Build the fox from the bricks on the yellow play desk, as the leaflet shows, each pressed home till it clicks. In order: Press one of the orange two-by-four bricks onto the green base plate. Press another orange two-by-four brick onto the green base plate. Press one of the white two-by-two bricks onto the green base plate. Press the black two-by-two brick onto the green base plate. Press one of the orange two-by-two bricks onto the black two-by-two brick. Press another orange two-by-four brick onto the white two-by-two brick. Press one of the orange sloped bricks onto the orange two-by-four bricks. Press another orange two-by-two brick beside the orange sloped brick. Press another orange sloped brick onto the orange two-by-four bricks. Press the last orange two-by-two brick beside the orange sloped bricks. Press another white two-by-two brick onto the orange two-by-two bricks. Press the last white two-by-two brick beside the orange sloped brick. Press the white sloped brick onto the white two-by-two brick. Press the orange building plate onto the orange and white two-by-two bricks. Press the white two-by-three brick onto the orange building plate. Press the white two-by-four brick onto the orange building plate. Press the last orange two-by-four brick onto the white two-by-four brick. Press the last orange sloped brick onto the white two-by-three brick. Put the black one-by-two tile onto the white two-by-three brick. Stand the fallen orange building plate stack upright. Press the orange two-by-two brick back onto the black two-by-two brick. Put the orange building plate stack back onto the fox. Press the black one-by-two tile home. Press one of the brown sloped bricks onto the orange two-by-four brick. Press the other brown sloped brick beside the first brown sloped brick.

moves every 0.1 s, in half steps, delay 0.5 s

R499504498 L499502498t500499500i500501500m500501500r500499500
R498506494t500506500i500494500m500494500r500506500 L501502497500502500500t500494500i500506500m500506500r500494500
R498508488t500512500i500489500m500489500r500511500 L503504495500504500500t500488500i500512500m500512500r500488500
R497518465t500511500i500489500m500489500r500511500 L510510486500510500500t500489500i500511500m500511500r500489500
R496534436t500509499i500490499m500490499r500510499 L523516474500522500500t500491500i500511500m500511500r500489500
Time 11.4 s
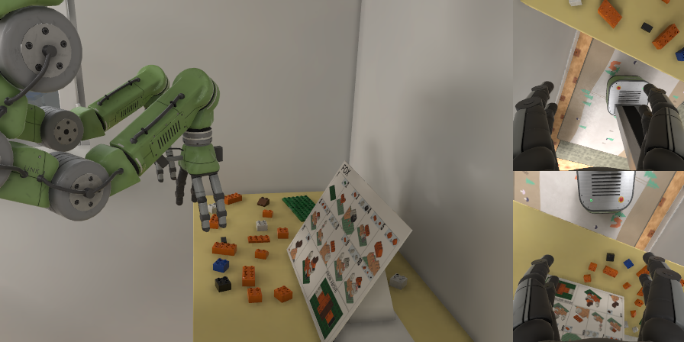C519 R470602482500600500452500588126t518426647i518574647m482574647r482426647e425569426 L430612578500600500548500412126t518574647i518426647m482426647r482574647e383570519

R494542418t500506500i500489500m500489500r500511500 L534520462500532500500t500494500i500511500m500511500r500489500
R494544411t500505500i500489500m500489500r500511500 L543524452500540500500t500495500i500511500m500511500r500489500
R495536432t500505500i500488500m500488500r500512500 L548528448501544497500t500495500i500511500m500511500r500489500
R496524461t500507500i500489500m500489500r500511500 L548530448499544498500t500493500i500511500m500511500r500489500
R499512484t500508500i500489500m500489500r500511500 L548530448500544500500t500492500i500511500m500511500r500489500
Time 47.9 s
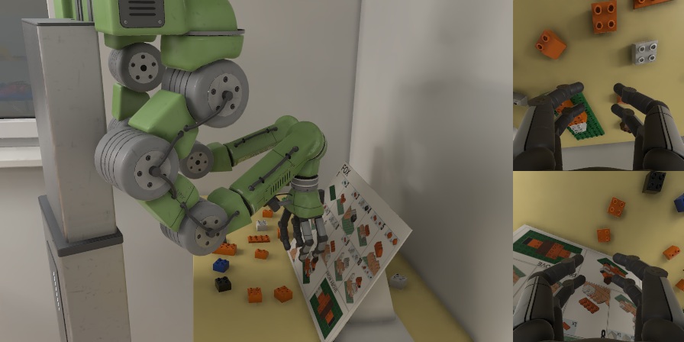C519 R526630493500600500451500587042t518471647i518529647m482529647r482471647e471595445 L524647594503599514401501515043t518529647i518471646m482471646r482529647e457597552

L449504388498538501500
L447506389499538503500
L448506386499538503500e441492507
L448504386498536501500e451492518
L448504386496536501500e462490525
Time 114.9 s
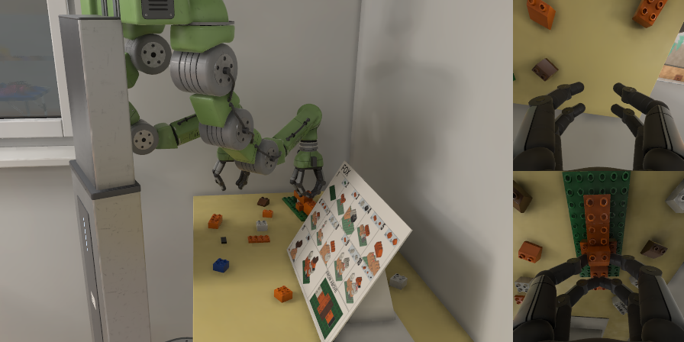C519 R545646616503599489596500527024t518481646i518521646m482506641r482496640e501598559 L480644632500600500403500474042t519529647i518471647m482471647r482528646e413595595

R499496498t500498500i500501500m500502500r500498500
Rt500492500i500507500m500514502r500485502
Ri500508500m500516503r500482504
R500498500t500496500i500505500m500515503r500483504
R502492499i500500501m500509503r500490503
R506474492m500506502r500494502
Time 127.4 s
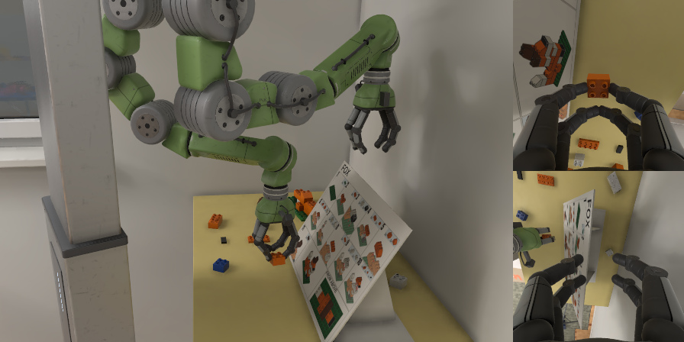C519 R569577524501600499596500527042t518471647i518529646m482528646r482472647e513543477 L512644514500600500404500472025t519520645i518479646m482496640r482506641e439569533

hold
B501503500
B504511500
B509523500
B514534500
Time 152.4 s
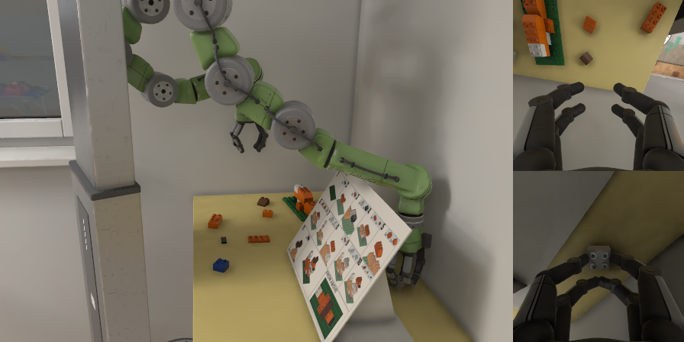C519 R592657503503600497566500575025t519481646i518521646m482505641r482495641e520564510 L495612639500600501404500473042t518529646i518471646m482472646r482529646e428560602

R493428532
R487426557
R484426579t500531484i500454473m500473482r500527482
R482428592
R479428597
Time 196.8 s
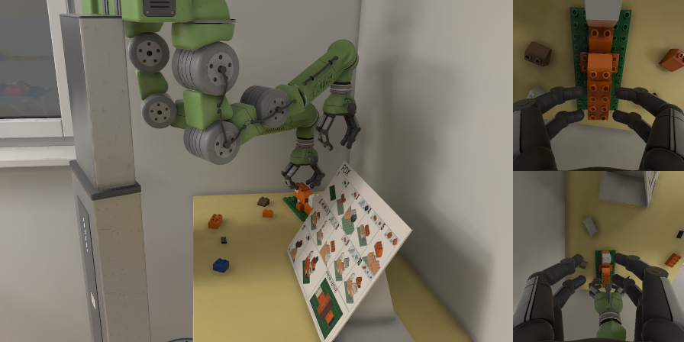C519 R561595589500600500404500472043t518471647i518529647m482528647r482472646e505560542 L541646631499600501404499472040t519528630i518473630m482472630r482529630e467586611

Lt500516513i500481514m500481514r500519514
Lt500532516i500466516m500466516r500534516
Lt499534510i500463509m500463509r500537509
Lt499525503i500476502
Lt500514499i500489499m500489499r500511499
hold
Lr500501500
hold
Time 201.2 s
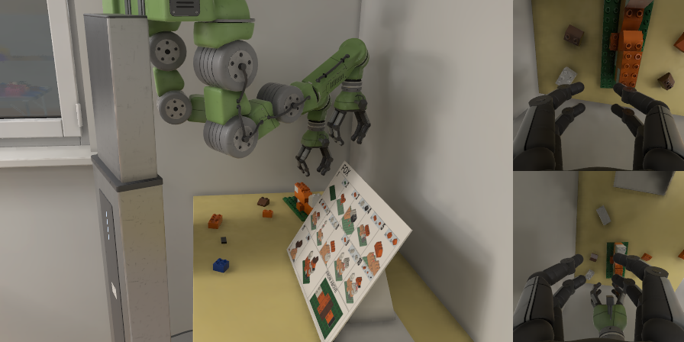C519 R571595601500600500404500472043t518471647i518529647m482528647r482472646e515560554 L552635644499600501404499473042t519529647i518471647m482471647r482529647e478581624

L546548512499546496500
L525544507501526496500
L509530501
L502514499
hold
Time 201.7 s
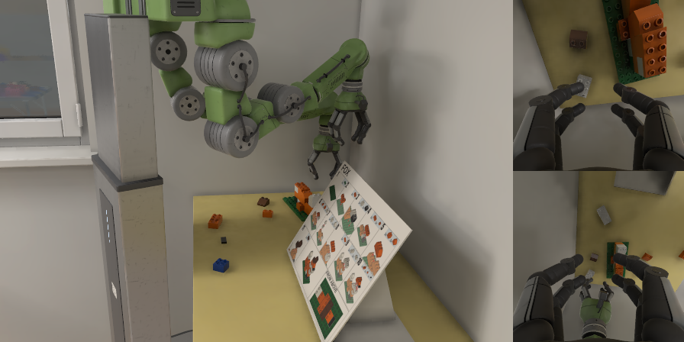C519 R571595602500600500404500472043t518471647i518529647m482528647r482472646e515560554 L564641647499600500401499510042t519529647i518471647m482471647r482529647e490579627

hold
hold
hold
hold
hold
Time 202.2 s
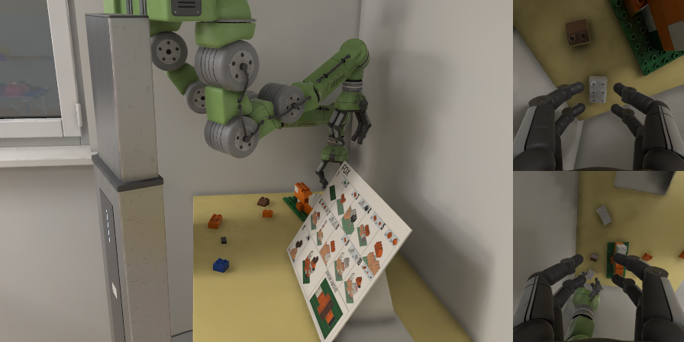C519 R571595602500600500404500472043t518471647i518529647m482528647r482472646e515560554 L571650649500600500405500532042t519529647i518471647m482471647r482529647e496578629

L500506500500502500500
L500512500
L500516500
L500520500501500502500
L500524500
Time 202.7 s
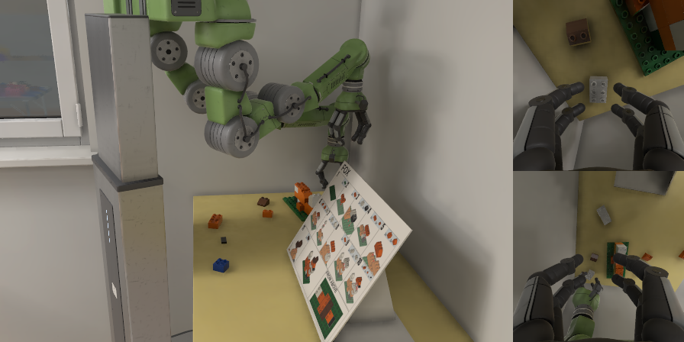C519 R572595602500600500404500472043t518471647i518529647m482528647r482472646e515560554 L571650649501600500405500532042t519529647i518471647m482471647r482529647e496579629

L500524500t500497500i500503500m500503500r500497500
L500518500t500492500i500508500m500509500r500491500
L500512500499500498500t500488500i500512500m500512500r500488500
Lt500497499i500505499m500506499r500494499
Lt500488495i500519493m500519492r500481492
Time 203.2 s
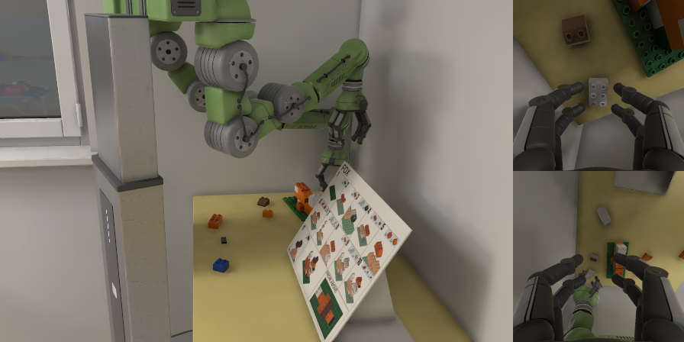C519 R571595602500600500404500472043t518471647i518529647m482528647r482472646e515560554 L571653649499600500406499533042t519529647i518471647m482471647r482529647e497578629

Lt500477489i500534483m500535482r500466482
Lt500470485i500541476m500542475r500458475
Lt500471486i500540477m500541476r500459476
Lt500472486
Lr500460477
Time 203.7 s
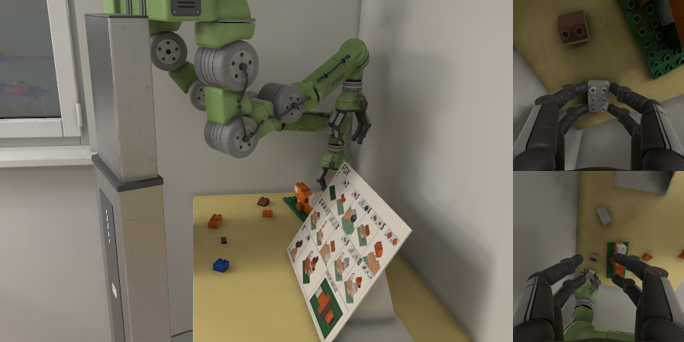C519 R571595602500600500404500472043t518471647i518529647m482528647r482472646e515560554 L571656649500600500406500533028t519522646i518478647m482478647r482522647e498579629

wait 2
L500498500
L500492500
L500480500
L498468501
L498460501
L499460498
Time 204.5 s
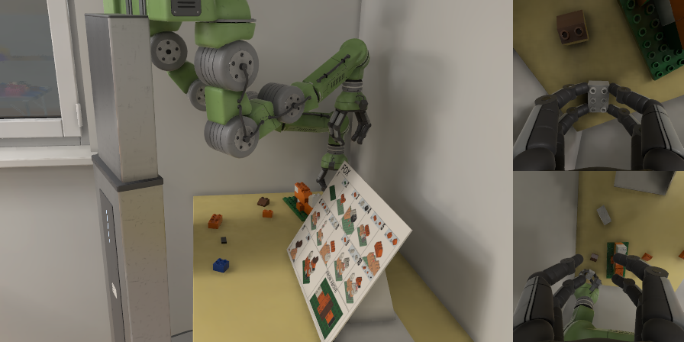C519 R571595602500600500404500472043t518471647i518529647m482528647r482472646e515560554 L571657649500600500406500533025t519520645i518479646m482479646r482520646e498579629

L499472498
L500486500
L498496501
hold
hold
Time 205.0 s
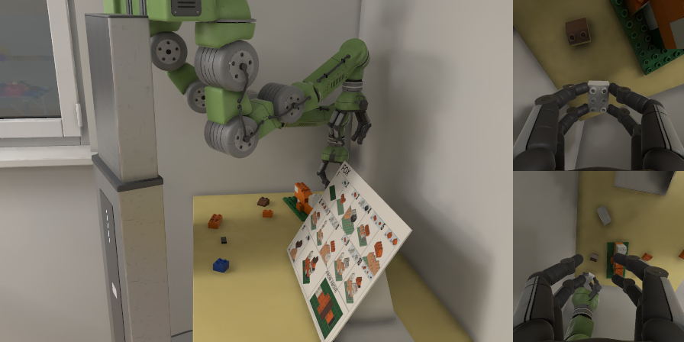C519 R571595602500600500404500472043t518471647i518529647m482528647r482472646e515560554 L571649649500600500406500533025t519520645i518479646m482479646r482520646e497578629

B499501500
B492504500
B479509500
B470513500
B472512500
B484507500
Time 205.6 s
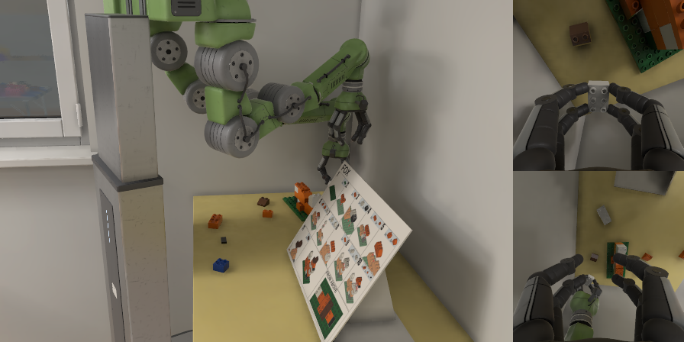C519 R572595602500600500404500472043t518471647i518529647m482528647r482472646e515560554 L571646649500600500406500533025t519520645i518479646m482479646r482520646e497577629

hold
hold
hold
hold
hold
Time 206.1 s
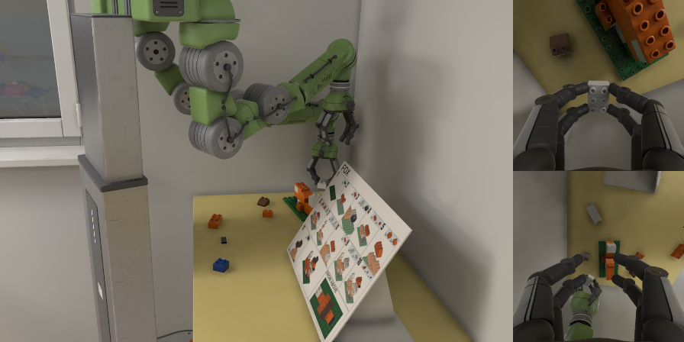C519 R559594600500600500404501472043t518471647i518529647m482528647r482472646e503560553 L559645648500600500406500533025t519520645i518479646m482479646r482520646e485577628

hold
hold
hold
hold
L499500498500496500500
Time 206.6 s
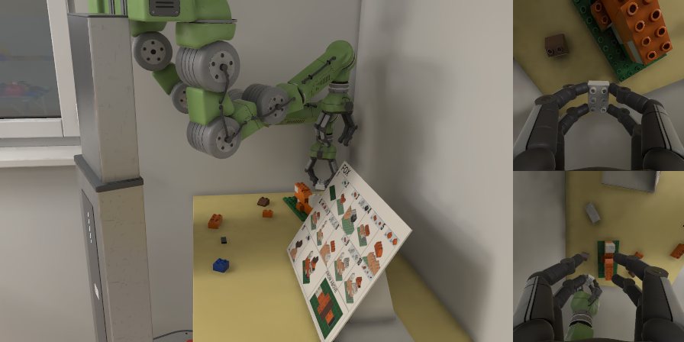C519 R561596601499600500404499472043t518471647i518529647m482528647r482472646e503560553 L560647648499600500406499533025t519520645i518479646m482479646r482520646e485576628

R497502499 L487490492500488500500
L463470478500470500500
L443454468498450501500
L431452462498438501500
L430458460498434501500
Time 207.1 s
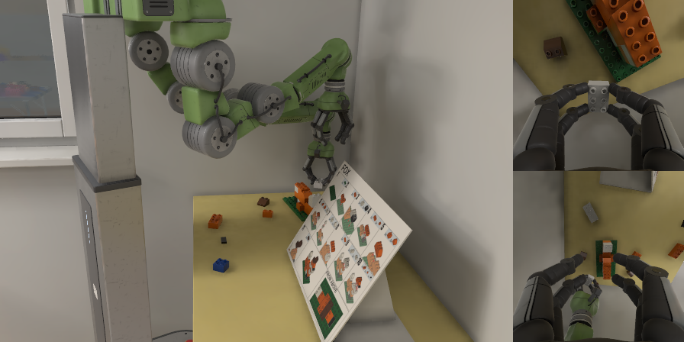C519 R559595601500600500404500472043t518471647i518529647m482528647r482472646e503560553 L559646648500600500406500533025t519520645i518479646m482479646r482520646e484577628

L448486469499450503500
L471510482497470503500
L487518494499486503500
L495514497
L497508499
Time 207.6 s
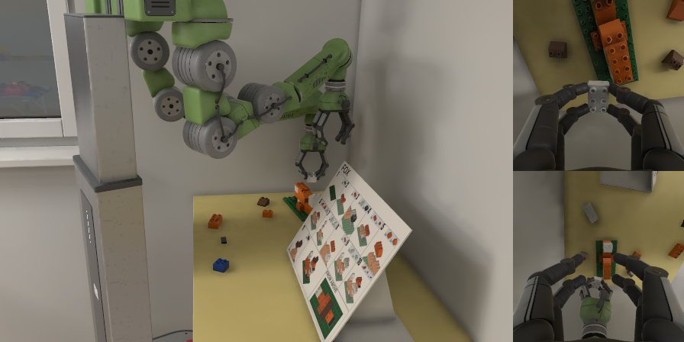C519 R559595600500600500404500472043t518471647i518529647m482528647r482472646e503560553 L548637641501600499400501500025t519520645i518479646m482479646r482520646e473579623

L497504499
hold
hold
hold
hold
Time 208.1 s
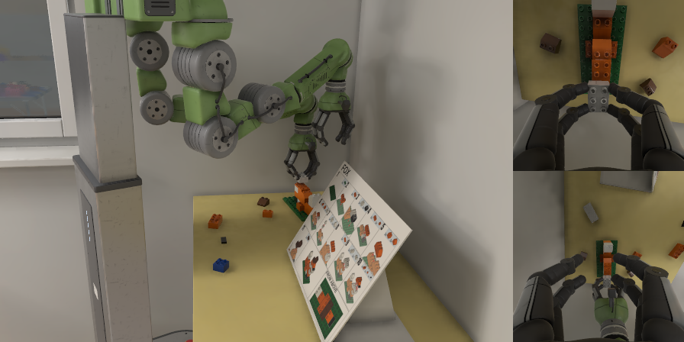C519 R559595601500600500404500472043t518471647i518529647m482528647r482472646e503560553 L541636637500600499404500473025t519520645i518479646m482479646r482520646e465581621

hold
hold
hold
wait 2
L496502499
hold
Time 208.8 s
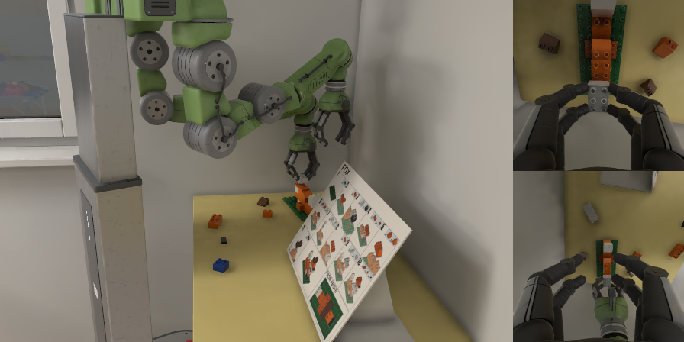C519 R559595600500600500404500472043t518471647i518529647m482528647r482472646e503560553 L540637637500600499404500474025t519520645i518479646m482479646r482520646e465581621

L496504499
L496504499
L496504499
L498506501
L498508501
L500508500
L499508498
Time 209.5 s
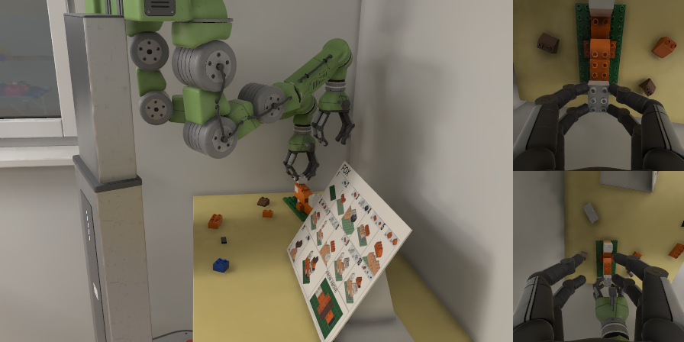C519 R559595600500600500404500472043t518471647i518529647m482528647r482472646e503560553 L540637637500600499404500474025t519520645i518479646m482479646r482520646e464581621

L497508499
L497512499
L497516499
L497518499
L497520499
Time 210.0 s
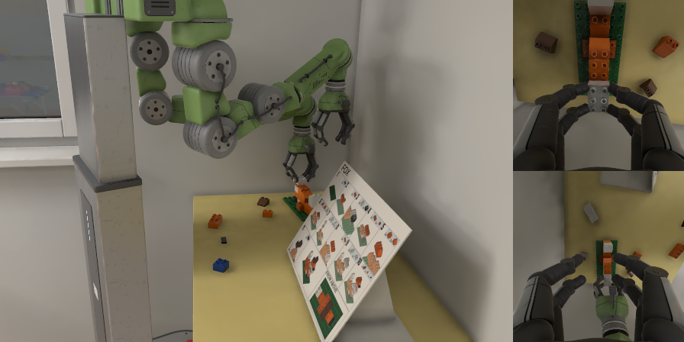C519 R559595600500600500404500472043t518471647i518529647m482528647r482472646e503560553 L540638637500600499404500473025t519520645i518479646m482480646r482520646e464582621

L497518499
L497518499
hold
hold
R501506497500496500500t500495500i500505500m500506500r500494500 L497516499t500486494i500522491m500522491r500478491
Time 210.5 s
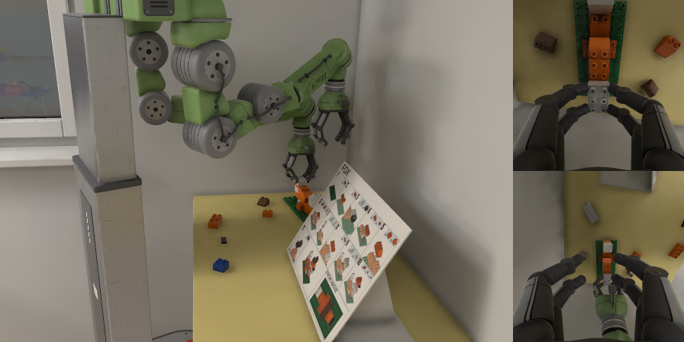C519 R558595600500600500404500472043t518471647i518529647m482528647r482472646e503560553 L540639637500600499404500474025t519520645i518479645m482480646r482520645e464582621

R503514495500488500500t500489500i500511500m500512500r500488500 L497514499t500499500i500501500m500501500r500499500
R505530488503470501500t500486500i500515500m500515500r500485500e502512493 L497510499t500501500i500499500m500499500r500501500e500494500
R508546479503450501500e503506495 L497506499t500501500i500499500m500499500e502496499
R511562469505432503500 L497504499t500501500i500499500m500499500r500501500
R512570465505420503500t500498500m500503500r500497500 L497498499t500502500i500498500m500498500r500502500
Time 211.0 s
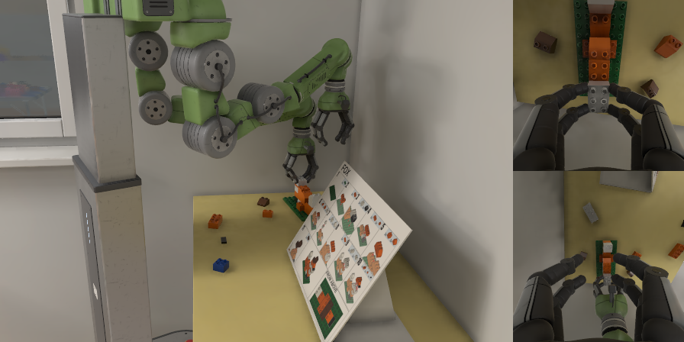C519 R558595600500600500404500472043t518470647i518530647m482529647r482471646e503560553 L540639637500600499404500474025t519520645i518479645m482480645r482520645e464582621

R513578462505414503500 Lt500505500i500495500m500494500r500505500
R513578462504412505500 Li500495500r500505500
R514578464502412506500 L498498501t500503501i500496501
R515578463501412504500 L498492501t500502501
R515578463501412504500 L489482499m500499501r500501501
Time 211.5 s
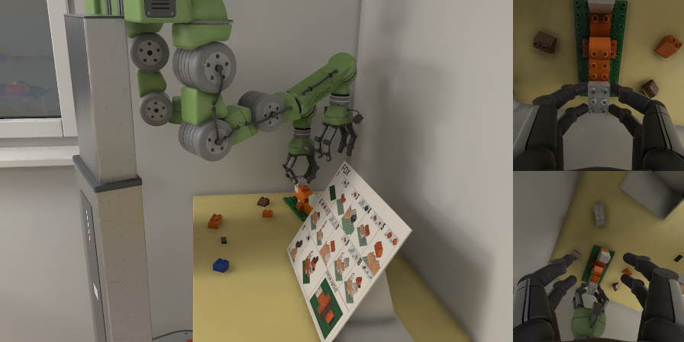C519 R561604596498600502420500440072t518456647i518544647m482543647r482457646e502565550 L540640637500600499404499473030t519523645i518477646m482477646r482523646e464582621

R514578464501412504500 L474474498
R512576465499416503500 L444476497
R510574467499420503500 L415488498
R508564474499436503500 L392502497501500502500
R505552482498454501500 L383514496
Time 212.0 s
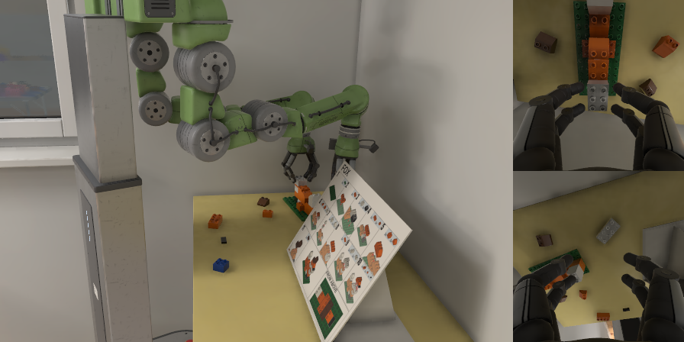C519 R565627585491600500499500400074t518455647i518545647m482545647r482455646e504570546 L539638637500600499404500474042t519529646i518471647m482471646r482528646e464582621

R503534491499474498500 L387524497
R501520497499490498500 L403532498501498504500
L432538499
L464542499501500502500
R500502500 L485532499
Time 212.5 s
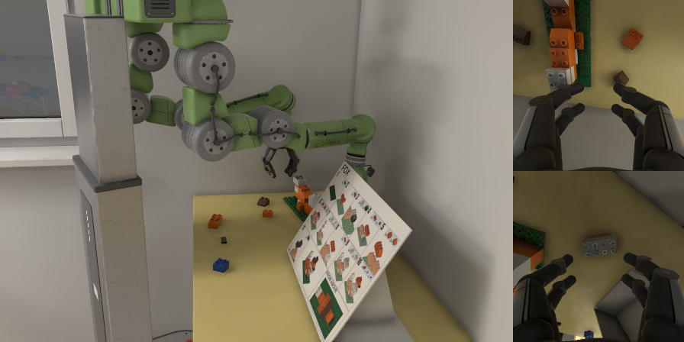C519 R569646576489599492564501423074t518455647i518545647m482545647r482455646e508574546 L519634636501600499404500474042t519529646i518471647m482471647r482529647e447583618

L493520498
hold
hold
hold
hold
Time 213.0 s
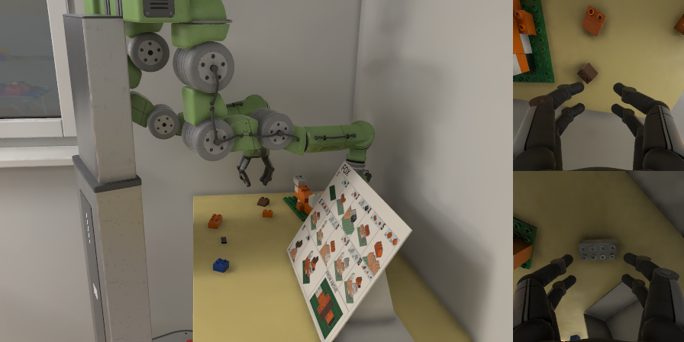C519 R569650576490599490570500429074t518455647i518545647m482545647r482455646e508576546 L500642635499600500404499473042t519529646i518471647m482471647r482529647e428587613

R498506501
R498510501e502502499
R498516501
R497522499
R498522501
R498522501t500503500i500497500m500497500r500503500
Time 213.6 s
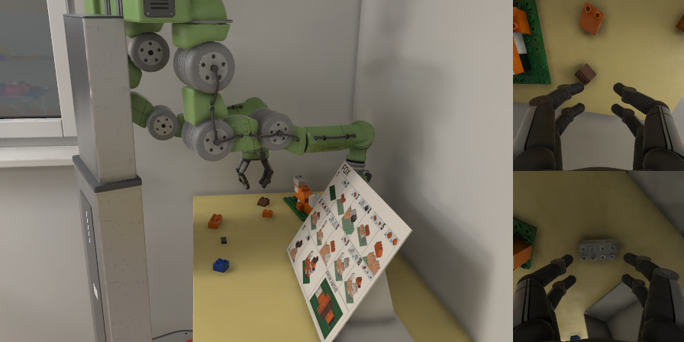C519 R569650576490599490570500429074t518455647i518545647m482545647r482455646e508576546 L500644635499600500404499473042t519529646i518471647m482471647r482529647e427588613

R498518501t500508500i500492500m500492500r500509500
R500512500500500500500t500512500i500488500m500488500r500512500
Rt500503500i500495500m500495500r500505500
Rt500513497i500480496m500481496r500519496
Rt500525493i500463489m500466489r500534489
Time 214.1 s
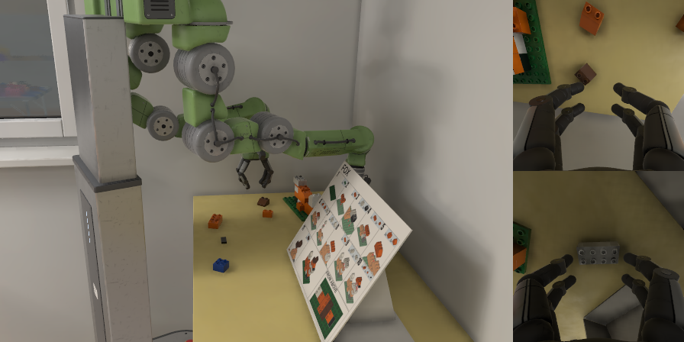C519 R569654576490599490570500429074t518455647i518545647m482545647r482455646e508578546 L500644635499600500404499473042t519529646i518471647m482471647r482529647e427588613

Rt500533489i500454482m500460483r500540483
Rt500530491i500457484m500476490r500524490
Rt500530491i500458486m500493499r500506499
Rt500523495i500468492m500503504r500497504
Rt500517497i500475495m500509505r500491505
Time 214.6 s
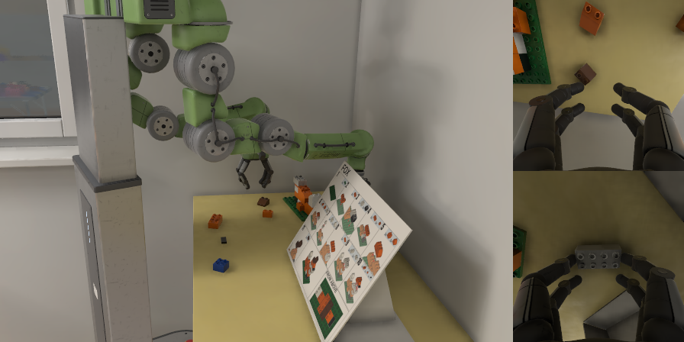C519 R569656576490599490570500429059t518463647i518538647m482532646r482468646e509579546 L500644635499600500404499473042t519529646i518471647m482471647r482529647e427588613

Rt500514498i500480497m500513504r500488505
Rt500511499i500484498m500514504r500487504
Rt500509499i500488499m500512503r500488503
R500498500t500508499i500489499m500510502r500490502
R499492498t500509499i500487499m500504501r500495501e499494498
R499474498t500512498i500482497m500497499r500503499e497494497
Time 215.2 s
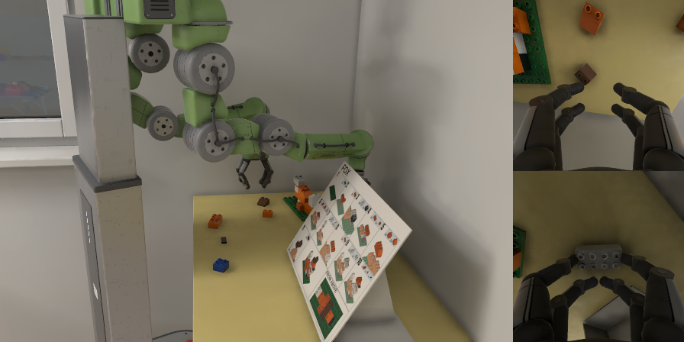C519 R569656576490599490570500429058t518464646i518538647m482511642r482489642e509579546 L500644635499600500404499473042t519529646i518471647m482471647r482529647e427588613

R498456501t500518496i500473494m500487496r500513496e495492497
R498438501t500529492i500459487m500474490r500526490e497488499 Le503492501
R498430501500504500500t500537487i500448478m500468484r500532484e500476500
R497436505500518500500m500477488r500523488e504470501
R495452510501536502500i500448477m500485492r500514492
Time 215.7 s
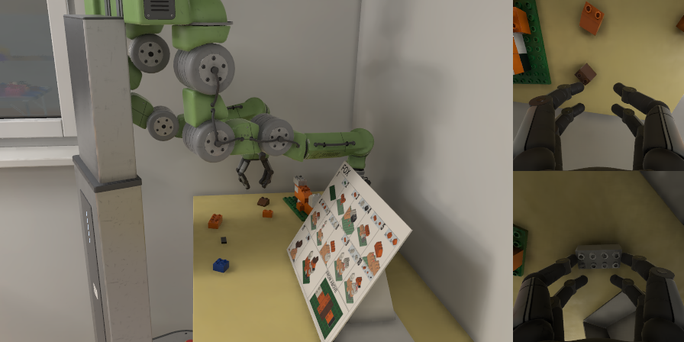C519 R569655576490599490570500429059t518464647i518539647m482526646r482475645e509579546 L500644635499600500404499473042t519529646i518471647m482471647r482529647e427589613

R491472518501556502500i500448478m500486493r500514493
R488484523500572500500
R485494524498582501500
R483498525501586502500
R485498524500586500500
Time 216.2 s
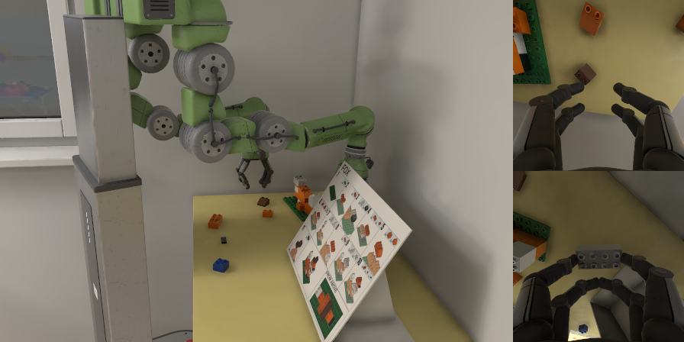C519 R568638577489599492563500422057t518465647i518538647m482506638r482495638e507577545 L500644635499600500404499473042t519529646i518471647m482471647r482529647e427588613

R485500524500586500500e489508499
R483500526500586500500e487512498 Le503490501
R483498526500586500500
R485498526500588500500
R485498526500588500500
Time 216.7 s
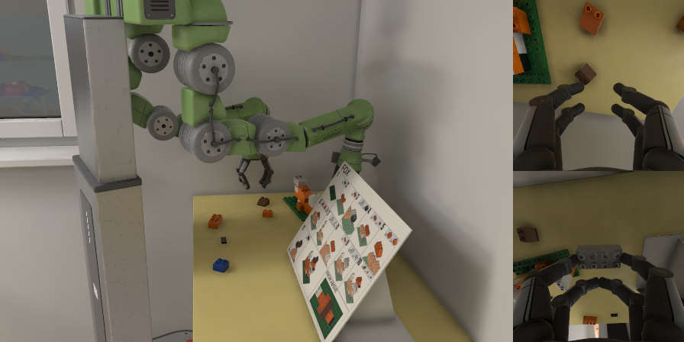C519 R565634583486599501496500400057t518465647i518538647m482506639r482495639e506580545 L500644635499600500404499473042t519529646i518471647m482471647r482529647e427588613

R483498526501586502500
R483498525501586502500
R483500526500588500500
R483500526500588500500
R483498526500586500500
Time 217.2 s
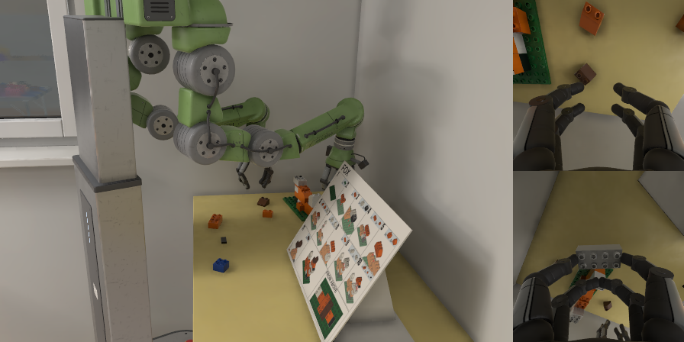C519 R561633590492599510424500435057t518465647i518538647m482506639r482495639e502587544 L500644635499600500404499473042t519529646i518471647m482471647r482529647e427588613

R483498526500586500500
R483498526500588500500
R484498528500588500500
R484500528501586502500
R484500528501586502500
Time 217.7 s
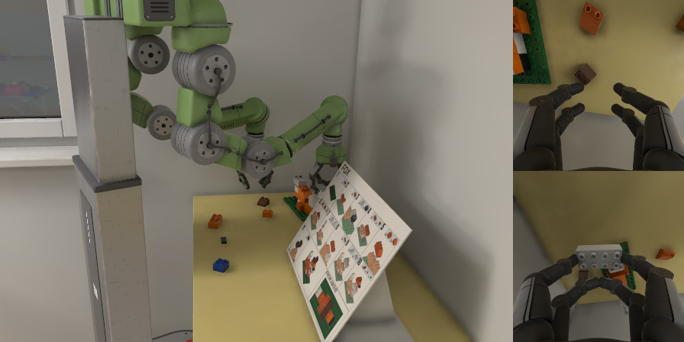C519 R557632598502599514401500512057t518465647i518538647m482506639r482495639e497594545 L500644635499600500404499473042t519529646i518471647m482471647r482529647e427588613

R486498528500588500500
R486498528500588500500
R483500526500586500500
R483498526500586500500
R486498528500588500500e509472535
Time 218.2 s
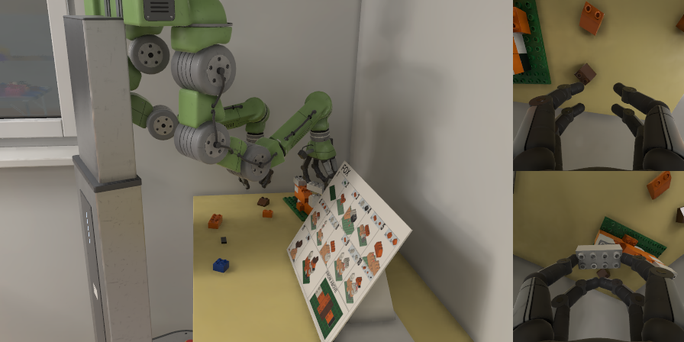C519 R553631605511599508441500581057t518465647i518538647m482506639r482495639e495598549 L500644635499600500404499473042t519529646i518471647m482471647r482529647e427588613

R486500528500588500500e511464534 Le503498501
R486500528502586499500e511458532 Le503502501
R486500528502586499500
R487500525502584499500
R488504523500580500500
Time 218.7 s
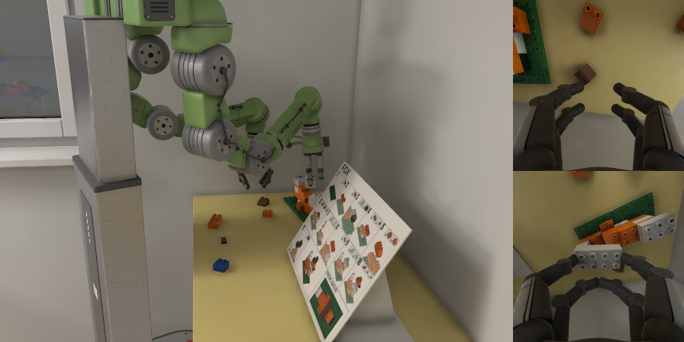C519 R549630612513599497519501598057t518465647i518538647m482506639r482495639e495598557 L500644635499600500404499473042t519529646i518471647m482471647r482529647e427588613

R492508520500564500500
R494514515502544499500
R496514506503524501500
R496510501503510501500
R500508500
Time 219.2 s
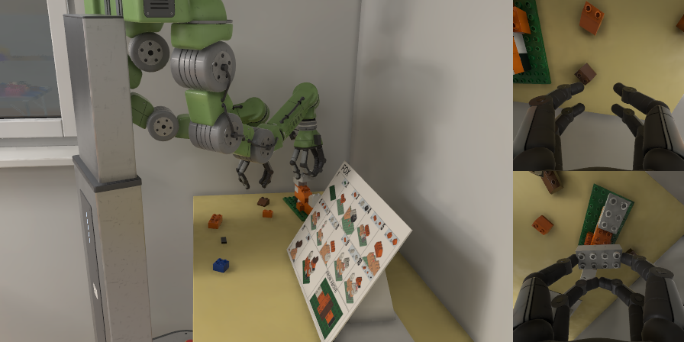C519 R545630620507599488584500554057t518465647i518538647m482506639r482495639e498592565 L500644635499600500404499473042t519529646i518471647m482471647r482529647e427589613

hold
hold
hold
hold
R500502500499500498500
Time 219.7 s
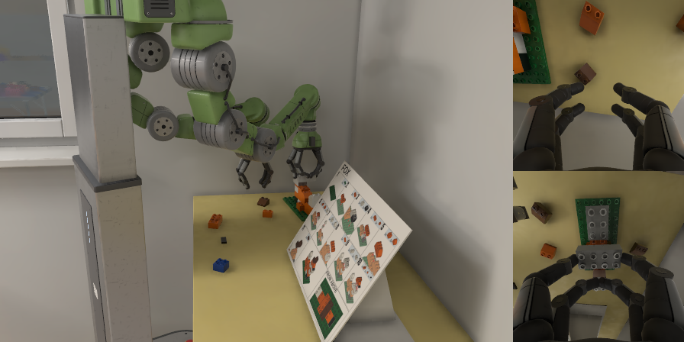C519 R544632622503599488596501526057t518465647i518538647m482506639r482495639e499592569 L500644635499600500404499473042t519529646i518471647m482471647r482529647e427589613

hold
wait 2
R500504500e503466501
Re503466501
R500506500
Re501466502
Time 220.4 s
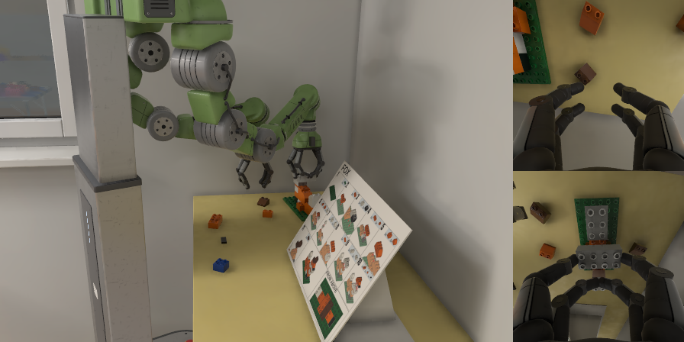C519 R544632622503599487596500527057t518465647i518538647m482506639r482495639e499592569 L500644635499600500404499473042t519529646i518471647m482471647r482529647e427589613

Re503466501
Re503464501
Re503464501
hold
hold
Ri499448477m500485492
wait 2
R499504503i499448478
R499506503i499448478
R497512503i499448478
R496516501i499448477
R498518501i499448477
R500520500i499448478
R501518502i499448478
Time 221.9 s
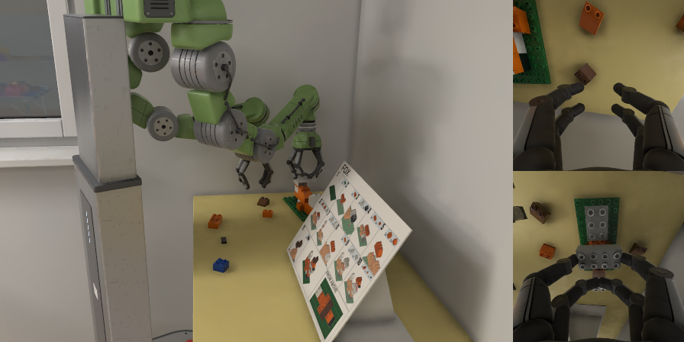C519 R544632622503599487596500527057t518465647i518538647m482506639r482495639e499593569 L500644635499600500404499473042t519529646i518471647m482471647r482529647e427589613

R499516503i499448477
R499512503i499448477
R499510503i499448477
R500510500i499448478
R500510500i499448478
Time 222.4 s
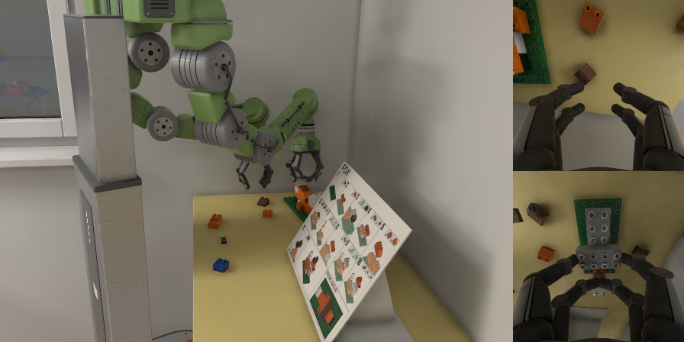C519 R543635623503599487596500527057t518465647i518538647m482506639r482495639e499594569 L500644635499600500404499473042t519529646i518471647m482471647r482529647e427589613

R500512500i499449478
R500516500i499448477
R499518498i499449478
R501520497i499449478
R499518498i499449478
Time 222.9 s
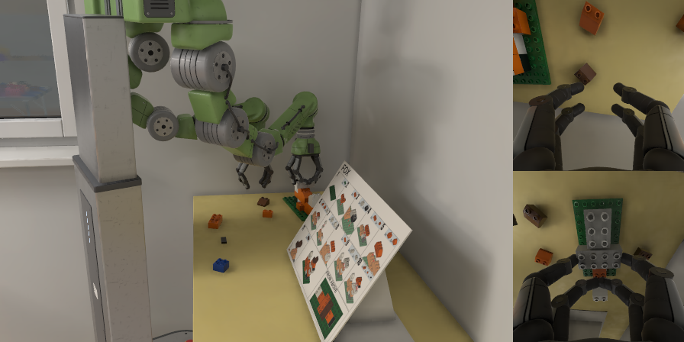C519 R543638623504599487596500527057t518465647i518538647m482506639r482495639e499595569 L500644635499600500404499473042t519529646i518471647m482471647r482529647e427589613

R499518498i498449478
Ri498449478
Rt501536487i498449478
Ri498449478
Ri498449478
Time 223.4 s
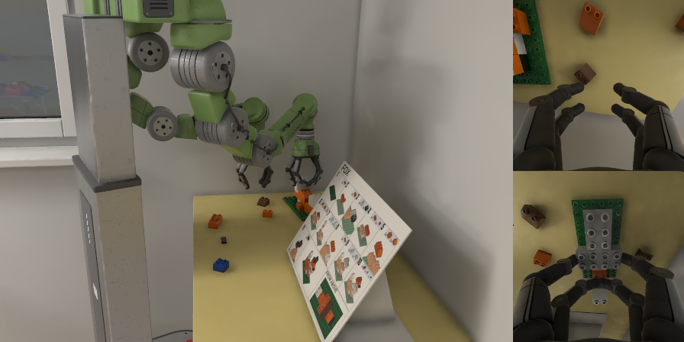C519 R543639623504599488596500527056t518465647i518537647m482506639r482495639e499596569 L500643635499600500404499473042t519529646i518471647m482471647r482529647e427589613

R499518498i498449478
Ri498449478
R499518498496502499500t500528492i499459487m500489494r500511494
R499516498t500510498i499485498m500496498r500504498 L496502501500504500500
R499514498t500499500i500500501m500501500r500499500 L487498500500508500500e491498497
R499512498t500499500i500501500m500501500r500499500 L466490498500520500500e472506492
R499506498t500499500i500501500m500501500r500499500e501494504 L444482497500534500500e456512487
Rt500499500i500501500m500502500r500498500e501484502 L423474496500546500500e439500480
